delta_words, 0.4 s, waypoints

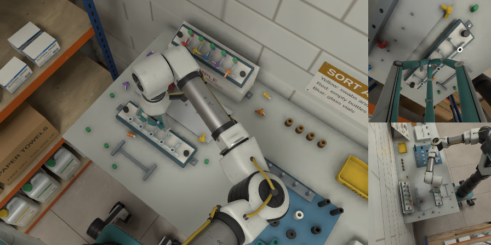R -75 948 389, -1 100 0, -43 0 -90, 7, tips 0 -9 198, 9 5 198, -8 5 199. Base. Camera 1006, 0 92 38, 100 0 0

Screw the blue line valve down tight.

R near 1 tipnear 1 cw 56 open 1t500516494i481489491m520487490 B500500500
